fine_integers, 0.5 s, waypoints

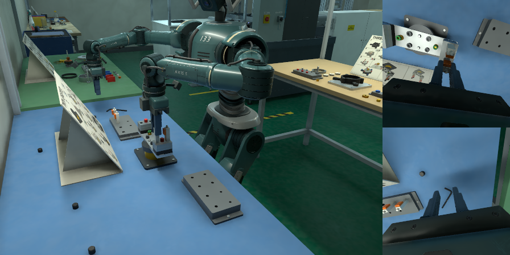R 481 -359 107, 0 1 -100, 1 -100 -1, 30. L 393 260 148, -1 -1 -100, -3 100 -1, 15. Base. Camera 660 1094 556, -38 -82 -42, -91 42 1
48133,-35892,10735,-31327,-181,-63,2994,39272,25995,14842,519,-31341,136,1528,0,0,0

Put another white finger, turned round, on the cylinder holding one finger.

48155,-35907,10700,-31418,-24,66,2994,39260,26028,13773,465,-31309,170,2929,-12,11,-2
